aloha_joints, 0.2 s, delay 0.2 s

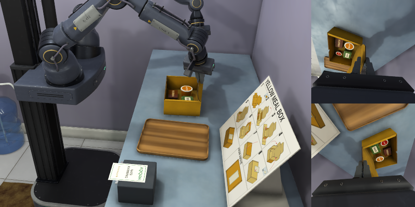R joints -13 53 -27 66 31 59 -91, 634 -144 998, 15 42 -90, -95 32 0, 2. L joints 2 49 -1 68 6 54 -77, 631 158 997, 16 -41 -90, 94 35 1, 13. Torso joints 578. Base. Camera 578 -1299 1593, -9 84 -53, 99 12 2
[0.034, 0.847, -0.009, 1.195, 0.111, 0.937, -1.340, 0.12, -0.229, 0.920, -0.477, 1.159, 0.549, 1.034, -1.582, 0.02, 0.578, 0.000, 0.000, 0.000]

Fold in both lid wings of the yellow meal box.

[0.034, 0.847, -0.009, 1.195, 0.111, 0.938, -1.340, 0.00, -0.231, 0.920, -0.478, 1.162, 0.549, 1.026, -1.579, 0.00, 0.578, 0.000, 0.000, 0.000]
